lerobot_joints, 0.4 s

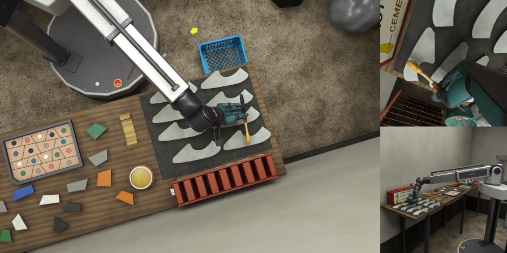R joints 20 77 231 35 -65 116, 826 -137 872, 75 58 -31, -33 -8 -94, 6, tips 15 36 122, 21 58 122, 4 56 123, -13 53 119, -28 55 107. Torso joints 698. Base. Camera 727 -356 2144, -4 8 -100, 90 44 0
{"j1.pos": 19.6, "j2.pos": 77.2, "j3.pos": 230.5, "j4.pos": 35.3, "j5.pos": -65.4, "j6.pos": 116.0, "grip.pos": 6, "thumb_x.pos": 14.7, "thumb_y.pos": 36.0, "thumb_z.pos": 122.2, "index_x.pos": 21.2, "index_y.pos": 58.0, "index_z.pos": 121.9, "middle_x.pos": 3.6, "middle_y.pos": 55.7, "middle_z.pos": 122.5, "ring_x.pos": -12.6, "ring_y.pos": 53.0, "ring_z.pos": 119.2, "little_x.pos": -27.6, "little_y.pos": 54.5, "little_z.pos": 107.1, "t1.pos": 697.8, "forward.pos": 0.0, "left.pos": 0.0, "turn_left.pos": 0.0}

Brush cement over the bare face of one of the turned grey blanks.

{"j1.pos": 19.3, "j2.pos": 77.1, "j3.pos": 231.9, "j4.pos": 35.4, "j5.pos": -65.1, "j6.pos": 116.1, "grip.pos": 0, "thumb_x.pos": 14.8, "thumb_y.pos": 52.3, "thumb_z.pos": 115.6, "index_x.pos": 20.7, "index_y.pos": 50.3, "index_z.pos": 120.1, "middle_x.pos": 4.0, "middle_y.pos": 52.4, "middle_z.pos": 120.8, "ring_x.pos": -11.9, "ring_y.pos": 50.3, "ring_z.pos": 118.4, "little_x.pos": -27.5, "little_y.pos": 54.9, "little_z.pos": 107.5, "t1.pos": 697.8, "forward.pos": -0.1, "left.pos": 0.0, "turn_left.pos": 0.0}
